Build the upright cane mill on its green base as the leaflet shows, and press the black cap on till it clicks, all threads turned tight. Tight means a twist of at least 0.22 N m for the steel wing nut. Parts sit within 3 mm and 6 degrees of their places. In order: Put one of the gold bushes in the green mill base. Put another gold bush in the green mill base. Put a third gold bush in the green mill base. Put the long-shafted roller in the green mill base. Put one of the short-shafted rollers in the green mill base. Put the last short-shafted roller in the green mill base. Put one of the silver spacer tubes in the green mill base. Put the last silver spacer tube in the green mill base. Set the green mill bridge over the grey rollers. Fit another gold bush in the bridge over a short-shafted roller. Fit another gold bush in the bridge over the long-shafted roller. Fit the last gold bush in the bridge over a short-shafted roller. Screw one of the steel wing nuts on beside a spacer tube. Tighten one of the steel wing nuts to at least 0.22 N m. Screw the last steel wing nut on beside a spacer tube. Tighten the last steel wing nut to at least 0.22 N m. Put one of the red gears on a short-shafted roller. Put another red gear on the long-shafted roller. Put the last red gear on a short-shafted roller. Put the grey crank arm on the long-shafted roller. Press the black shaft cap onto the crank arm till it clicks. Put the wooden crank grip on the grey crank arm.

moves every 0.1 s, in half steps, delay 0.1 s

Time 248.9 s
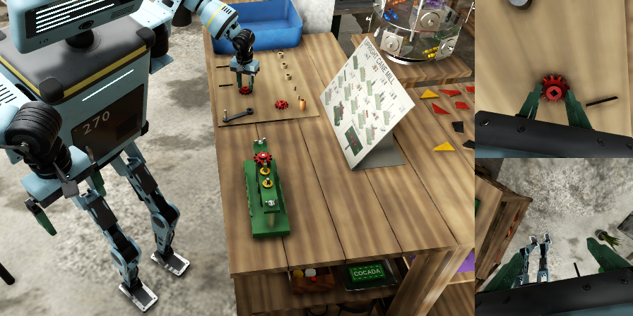C545 R410657374501600500437500422110e333595381 L497747598500600500410500544040e438648621

hold
hold
hold
L500500500500500500460
hold
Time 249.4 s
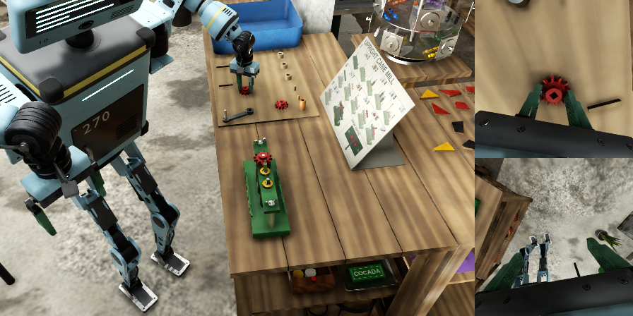C545 R410657374501600500437500422110e333595381 L497748598500600500410500544033e439648621

hold
hold
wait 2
L503474492e487496501
L505446478500502500500e483492501
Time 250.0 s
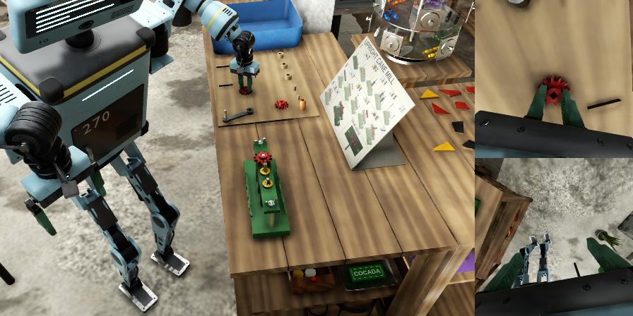C545 R410657374501600500437500422110e333596381 L497748598500600500410500544025e438648621

L514442445500504500500e508492498
L522452415500506500500e535498495
L528460399500508500500e552506489
L528462399500508500500e559510486
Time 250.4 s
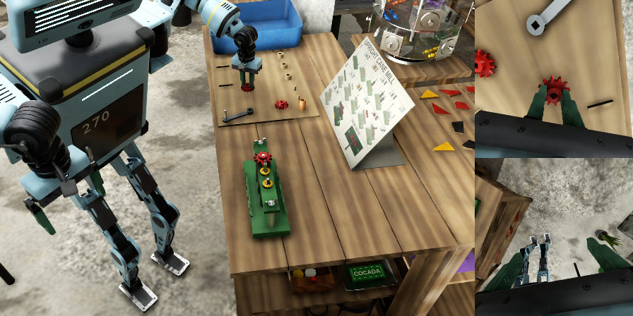C545 R409657374501600500437500422110e333596381 L501736585500600500412500547025e443647620

L527462397500508500500e565512483
L524462396500508500500e571514478
L520464396501508502500e577514471
L520462396500508500500e575514467
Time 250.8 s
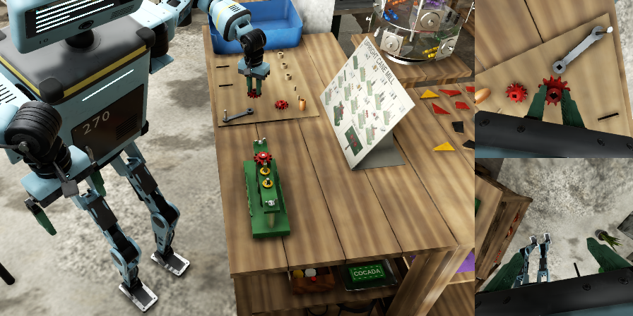C545 R409657374501600500437500422110e333595381 L506728563500600501415500553025e458650615

L517464395498508501500
L515462394498506501500
L513462395500508500500
L513462395500508500500
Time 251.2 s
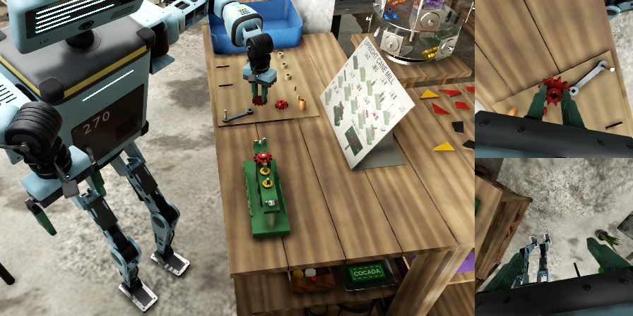C545 R410657374501600500437500422110e333595381 L510720540500600500418499557025e475652605

L510464394500508500500
L508464395500508500500
L504462395500508500500
L501462394498508501500
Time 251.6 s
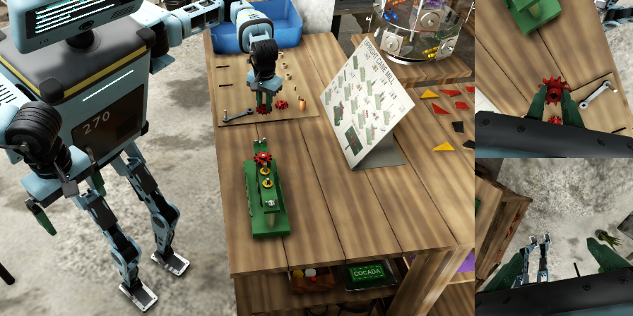C545 R410657374501600500437500422110e333595381 L512713518500600501421499562025e492654589

L499466394500508500500e557490409
L499468393499508498500
L496468392499508498500
L492474393500508500500
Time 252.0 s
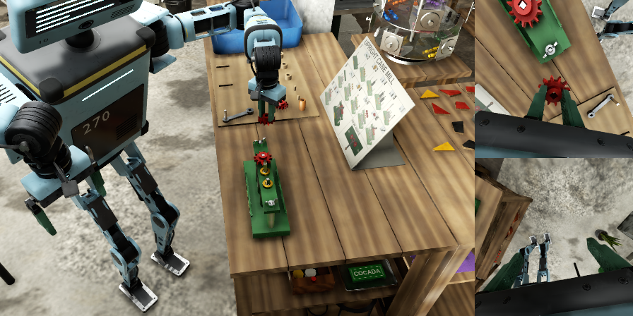C545 R410657374501600500437500422110e333595381 L512705495500600501425500567025e503652568

L491476391498508501500
L491480390498508501500
L489490391500508500500e516488391
L486498394499508498500
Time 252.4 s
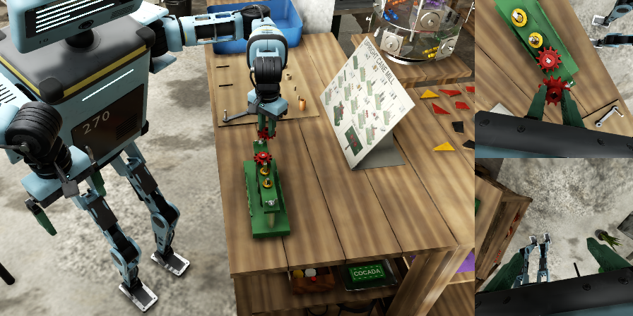C545 R410657374501600500437500422110e333595381 L510701471499600501429499571025e508650545

L487506411499506498500
L490506436499504498500
L496506469500502500500
L500502491
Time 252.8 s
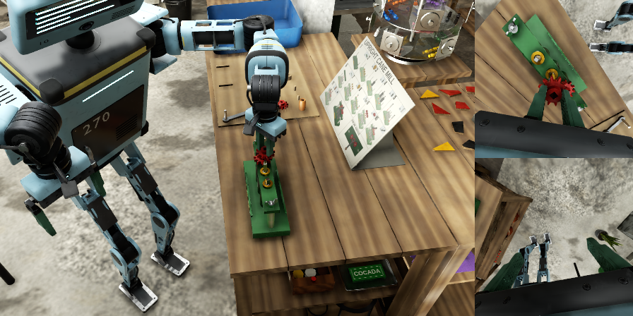C545 R410657374501600500437500422110e332596381 L508702454500600501432499574025e508650531

hold
hold
L500514500
L500526500
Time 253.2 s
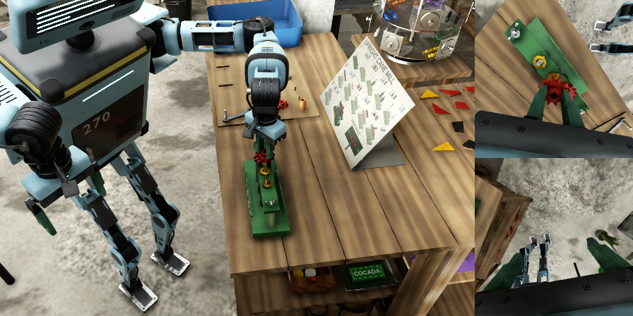C545 R410657374501600500437500422110e332596381 L508702454500600501432500574025e508651531

L501530502500502500500
L501524502
L501524502
L500526500
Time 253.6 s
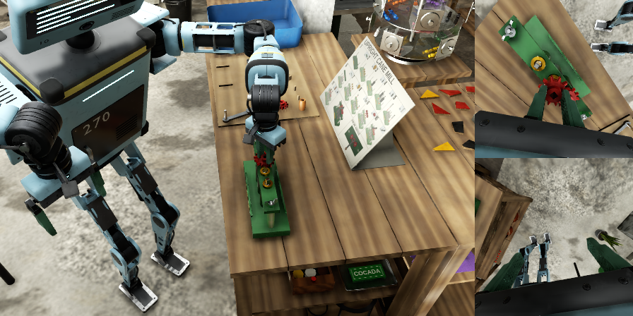C545 R410657374501600500437500422110e332596381 L508708454500600501433499574025e508654531

L500530500
L500530500
L500524500
L498520501
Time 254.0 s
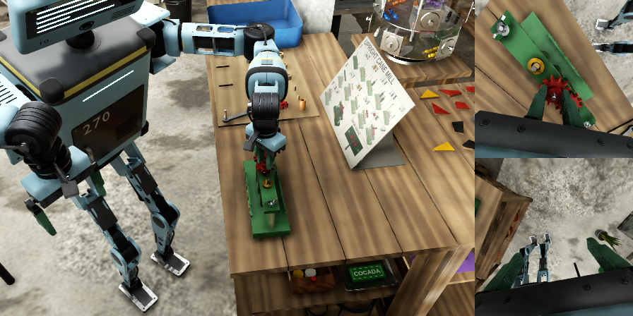C545 R410657374501600500437500422110e332596381 L508715454500600501433499574025e508656531

L498516501
hold
hold
hold
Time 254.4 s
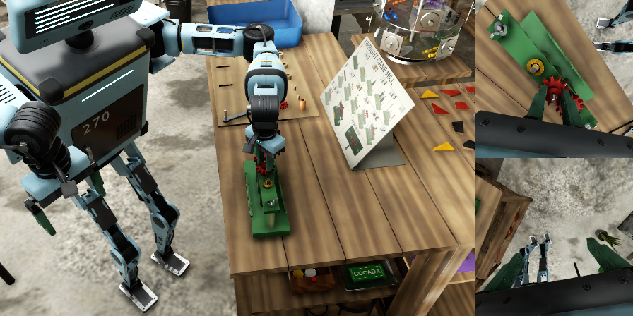C545 R409657374501600500437500422110e333596381 L508715454501600502433499575025e508657531

L500508500
L500504500
L501502502
L503502501498498501500
L501502502498490501500
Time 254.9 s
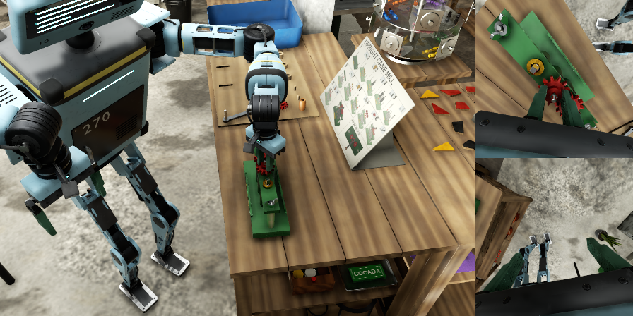C545 R410657374501600500437500422110e332596381 L508715454500600501433499574025e508657531

L501502502500484500500
L499502503500488500500
L497502503500496500500
L496502502500508500500
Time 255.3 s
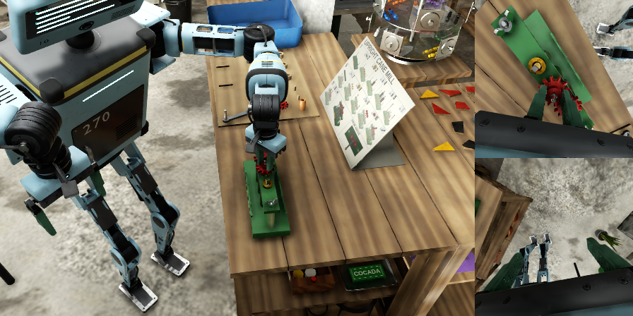C545 R410657374501600500437500422110e332596381 L508715454500600500428500569025e508657531

L496502502500516500500
L497502499500520500500
L499502498500520500500
L502502499
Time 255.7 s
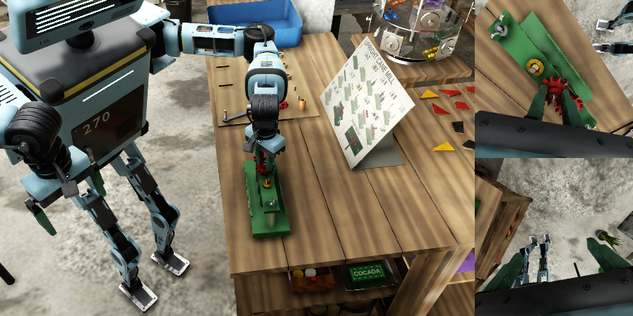C545 R410657374501600500437500422110e332596381 L508715454500600501436500577025e508657531

hold
L503502501500494500500
L503502501500486500500
L501500502500488500500
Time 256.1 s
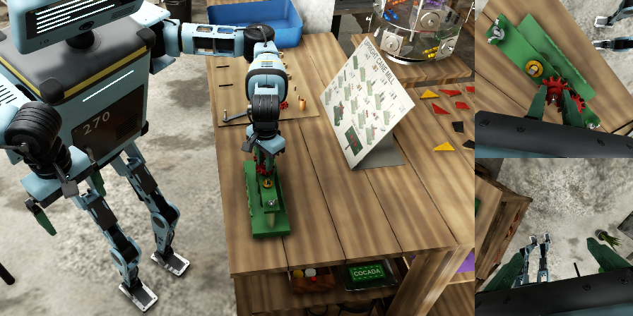C545 R410657374501600500437500422110e332596381 L508715454500600501436500577025e508657531

hold
L498502501
L498506501
L500510500
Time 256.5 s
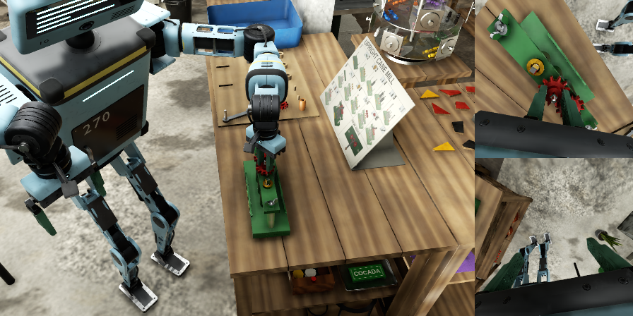C545 R410657374501600500437500422110e332596381 L508716454500600500433500574025e508657531

L500508500
hold
L498502501
hold
hold
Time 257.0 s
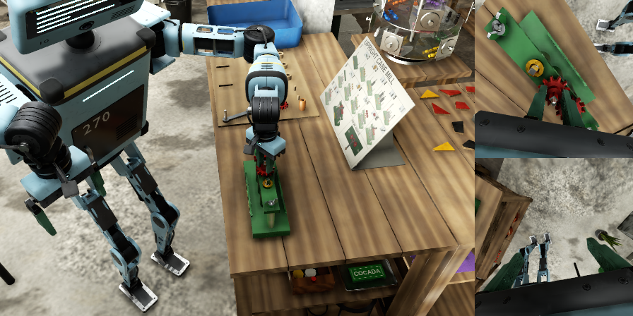C545 R410657374501600500437500422110e332596381 L508717454500600500433500574025e508658531

L501502502500500500515
hold
hold
hold
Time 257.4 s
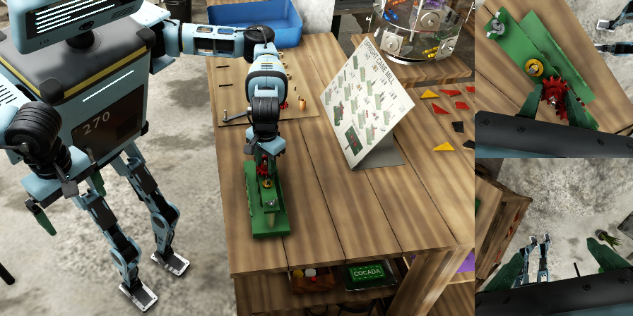C545 R410657374501600500437500422110e332596381 L508717454500600500433500574040e508658532

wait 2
L499496498
L499474498e500480496
L502448504
L504434522500496500500
L508440547500492500500
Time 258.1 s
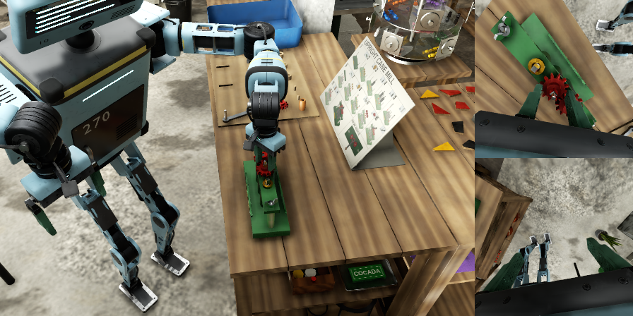C545 R410657374501600500437500422110e333595381 L508710455500600500433500574040e508653534

L517466574500488500500
L520498595501486502500
L522518604501484502500
L524522604500484500500
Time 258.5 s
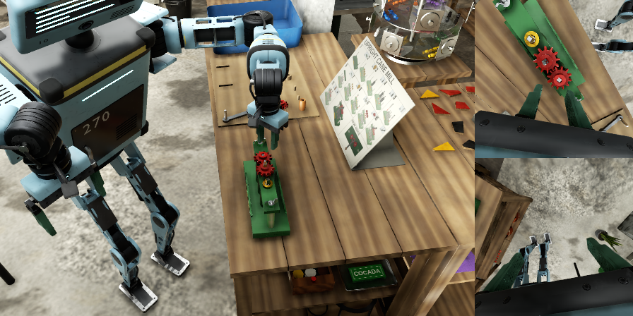C545 R410657374501600500437501422110e332596381 L512705472500600500426500567040e507652552

L523524602500484500500
L520528601500484500500
L520530601500484500500
L522534600502486499500
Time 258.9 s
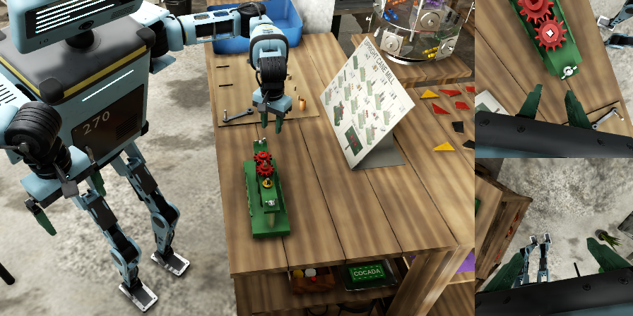C545 R410657374501600500437501422110e332596381 L516710494500600500419500558040e501655573

L521536598502486499500
L520540596500484500500
L521540598500484500500
L521540598500486500500
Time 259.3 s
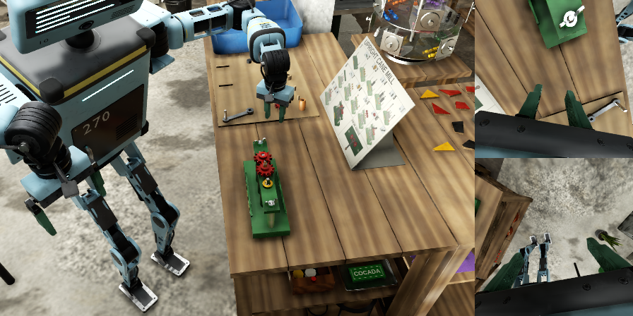C545 R410657374501600500437501422110e332596381 L521718515500600500412500548040e492655589

L521540598500486500500
L521540598500484500500
L521538598500484500500
L520538596500486500500
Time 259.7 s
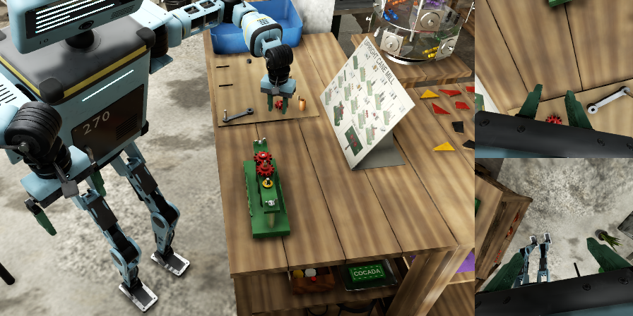C545 R410657374501600500437501422110e332596381 L525727536500600500408500538040e482654600

L520540596500486500500
L520540596500484500500e471498527
L521540598502484499500e473500523
L520538595502486499500e480500518
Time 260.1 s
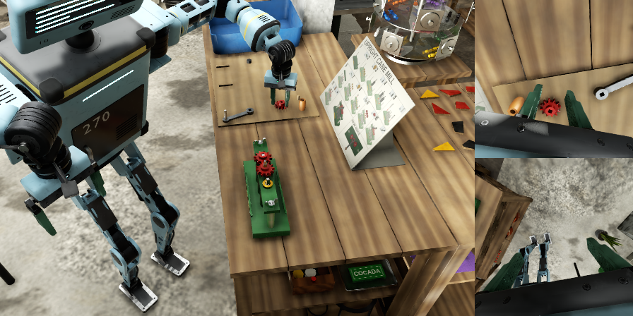C545 R410657374501600500437500422110e333596380 L530736557500600500404500528040e475653605

L518528576499488498500
L513524556500492500500
L505514531
hold
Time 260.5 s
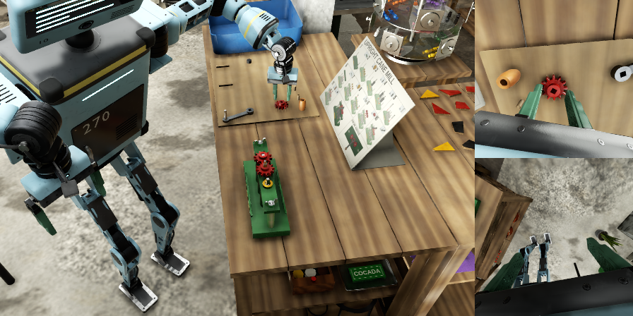C545 R410657374501600500437500422110e333596381 L533742572500600500402500520040e473652607

hold
hold
L499514498
L497528499
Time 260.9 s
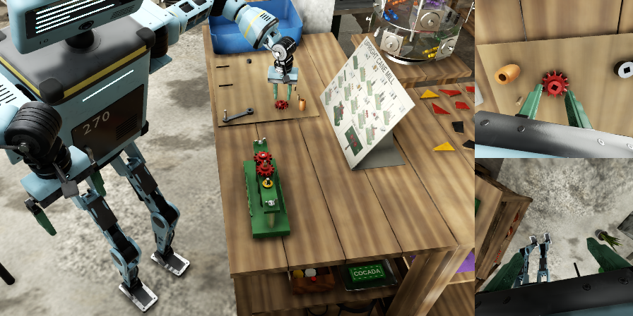C545 R410657374501600500437500422110e332596381 L533742572500600500402500520040e473652607

L497532499
L500526500
L500516500
L500506500502498499500
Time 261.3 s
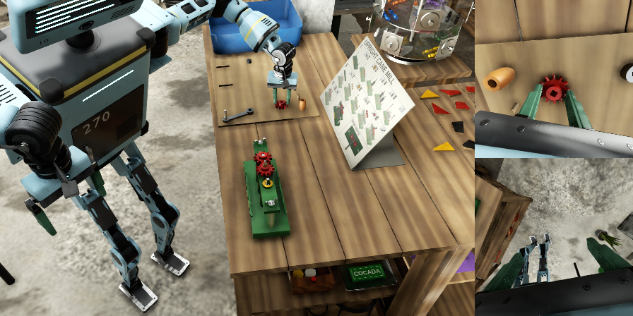C545 R410657374501600500437500422110e332596381 L533748572500600500402500520040e475653605

hold
L500500500500500500500
hold
hold
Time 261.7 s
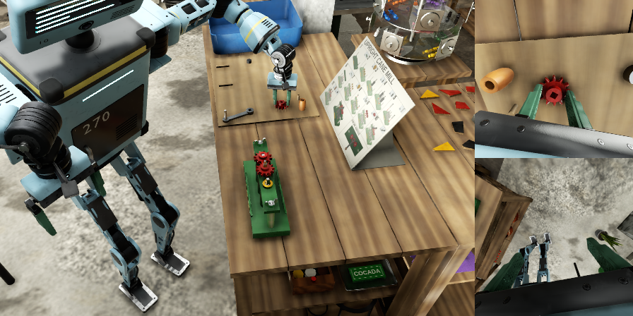C545 R410657374501600500437500422110e332596381 L533748572500600500402500520040e475653605

L500500500500500500460
hold
hold
hold
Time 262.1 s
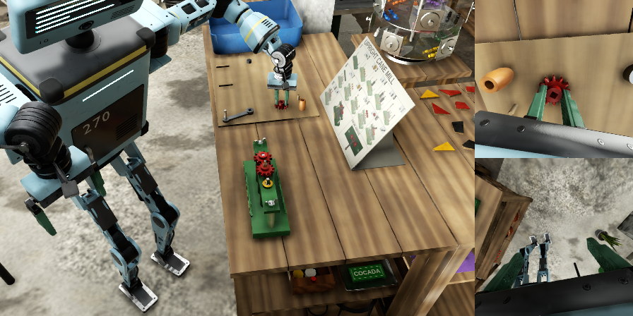C545 R410657374501600500437500422110e332596381 L533748572500600500402500520025e475653605

hold
hold
L498472492500502500500
L495446480500504500500
L492440453500508500500
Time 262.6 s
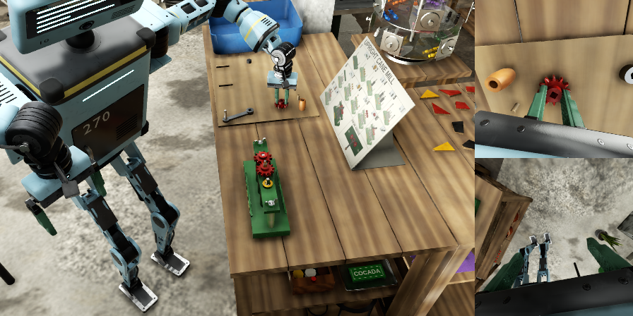C545 R410657374501600500437500422110e332596381 L532743570500600500402500521025e474652607

L486446423500512500500
L483450406500516500500
L482452405500516500500
L484454404500516500500
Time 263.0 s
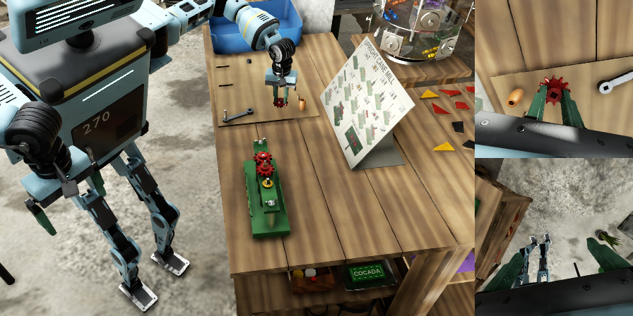C545 R410657374501600500437500422110e333596381 L529732552501600501405501531025e477653604

L483454402501516502500
L481456403499516503500
L482456405498516501500
L482454405500516500500
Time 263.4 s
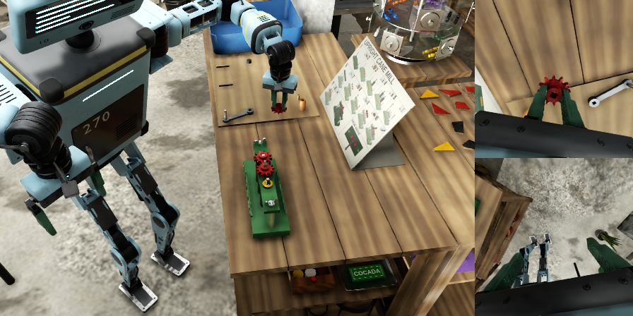C545 R410657374501600500437500422110e333596381 L525722531500600500409500542025e485654596

L481454403500516500500e550496441
L481456403500516500500e549494435
L484454404500518500500e546496432
L481456403501518502500e545494426
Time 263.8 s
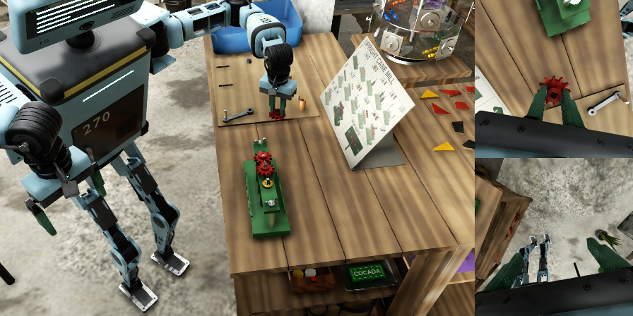C545 R410657374501600500437500422110e332595381 L521712511500600501415500553025e496654583

L484456404500516500500
L481460403498516501500
L480462401498516501500
L482466400500516500500
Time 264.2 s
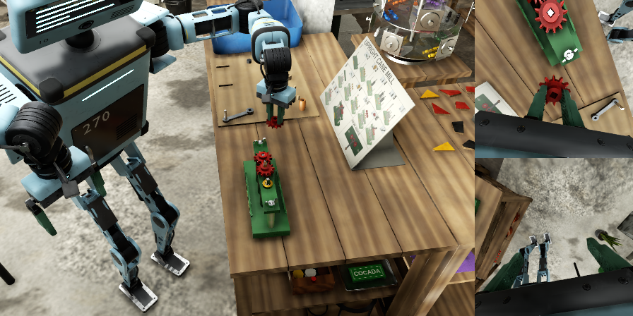C545 R410657374501600500437500422110e333595381 L518704490500600501423499563025e504652565

L481472398500518500500
L481478397500518500500e518486401
L481486397499518498500e512486402
L482494394499518498500e506492398
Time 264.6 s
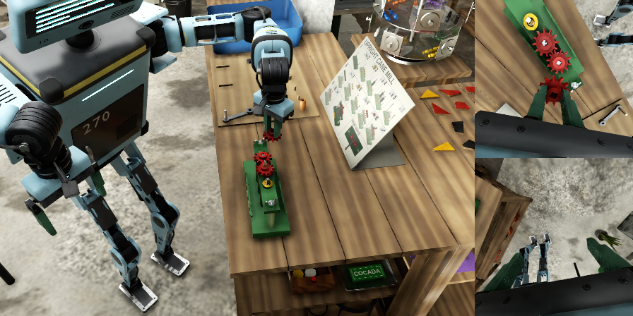C545 R410657374501600500437500422110e333595381 L514699468500600501432499573025e508650544

L481502397498518501500e499500399
L481514398498518501500e492506402
L483530406500516500500e487512409
L488542437499510498500
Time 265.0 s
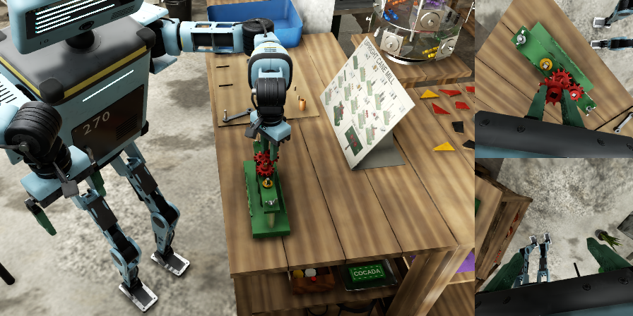C545 R410657374501600500437500422110e332595381 L510702446500600501442499581025e507651523

L495546469
L500530491498502501500
hold
L500500500500500500500
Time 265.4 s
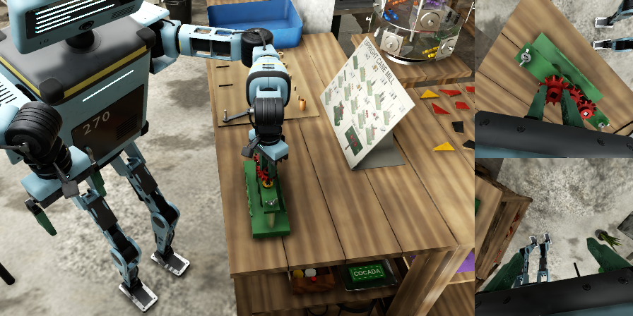C545 R410657374501600500437500422110e332596381 L509708442500600500444500583025e506654519

hold
L501502502
L501514502
L501528502501498497500
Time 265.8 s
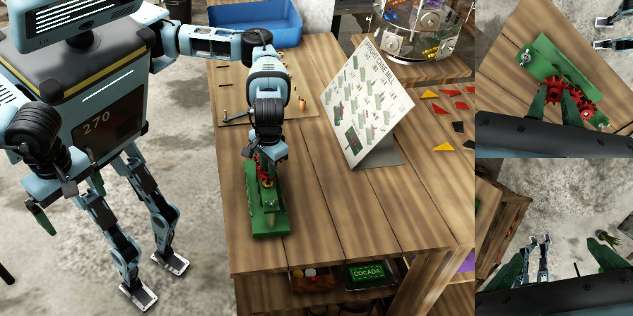C545 R410657374501600500437500422110e332596381 L509710442500600501443500582025e506654519

L501532502
L500524500500500500500
L498522501
L500518500
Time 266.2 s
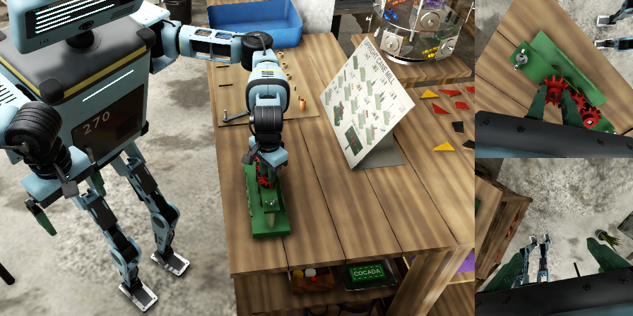C545 R410657374501600500437500422110e332596381 L509716442501600501443500582025e506657519

L500510500
hold
L500500500
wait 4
L501502502
hold
hold
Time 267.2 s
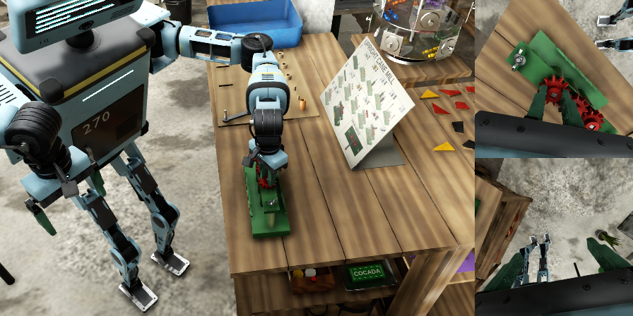C545 R409657374501600500437500422110e332596381 L509717442501600501443500582025e506658519

L500502500502500499511
hold
hold
hold
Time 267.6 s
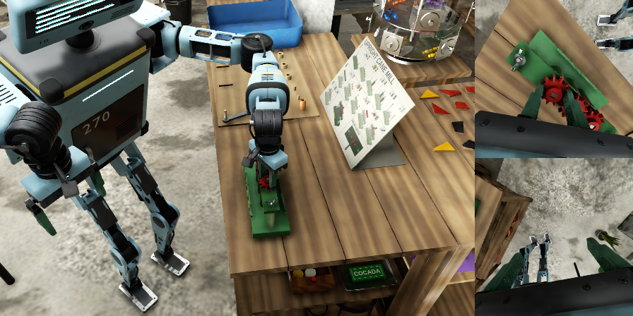C545 R410657374501600500437500422110e333596381 L509717442501600501443499582036e506658519

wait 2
L501488502
L502462504
L508438518
L518430544498502501500
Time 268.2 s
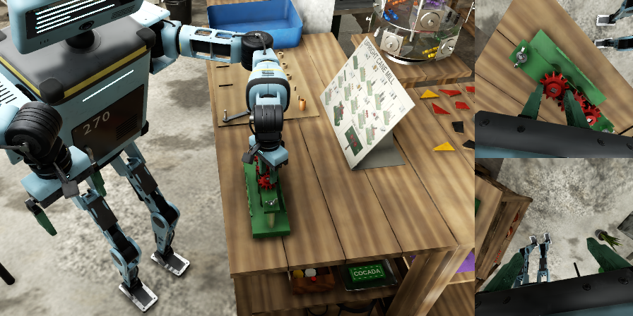C545 R410657374501600500437500422110e332596381 L510710443501600501443499582036e506654520

L525448572498504501500
L524478595500504500500
L521502603500504500500
L518514604501504502500
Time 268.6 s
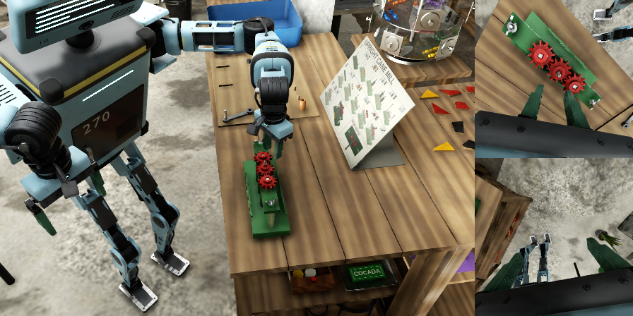C545 R410657374501600500437501422110e332596381 L515704462501600500445500584036e509652539

L513520604501504502500e492502601
L511524605500504500500
L507526605500506500500
L500532604
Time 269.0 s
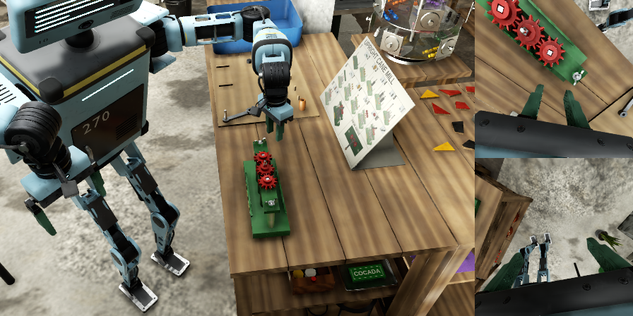C545 R410657374501600500437501422110e332595381 L517709484501600500448500586036e505654561

L492534601502504499500
L484540598502504499500
L478544596501504502500
L476544595501504502500
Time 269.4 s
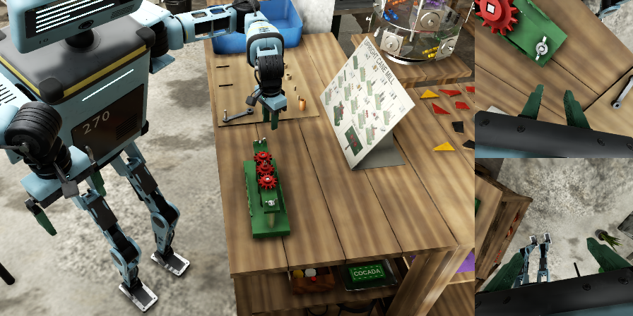C545 R410657374501600500437501422110e332595381 L514717506501600500451500587036e497655581

L474544596500504500500
L471546595500504500500
L466546593
L463544590500504500500
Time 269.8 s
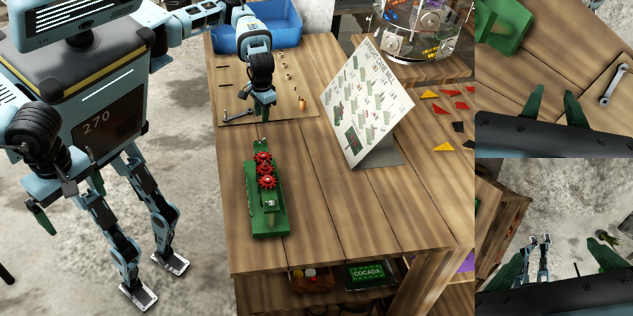C545 R410657374501600500437501422110e332595381 L508727526500600500453500588036e484654598

L459544587
L456546586500502500500e429486557
L454546585500502500500
L451544584500504500500
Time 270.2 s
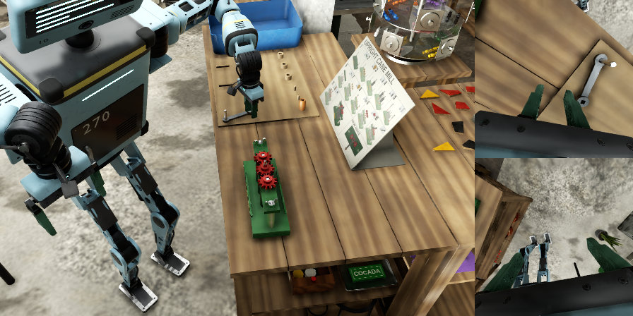C545 R410657374501600500437500422110e333596381 L498736545501600500455501590036e469651610

L456538576
L466530560
L480520538500502500500
L491508518
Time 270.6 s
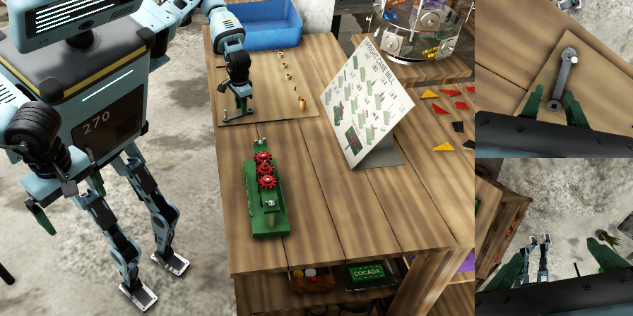C545 R409657374501600500437501422110e332596381 L491743558501600499457501590036e459646615

L497502503
hold
hold
L500516500503500501500
L500532500503502501500e519514493
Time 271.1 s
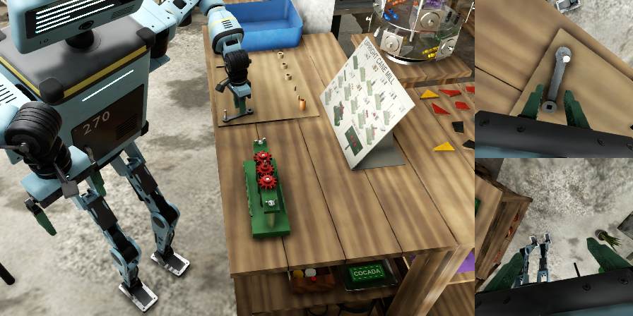C545 R410657374501600500437500422110e332595381 L490744558501600500457500590036e460646615

L500536500
L500528500
L498516501
hold
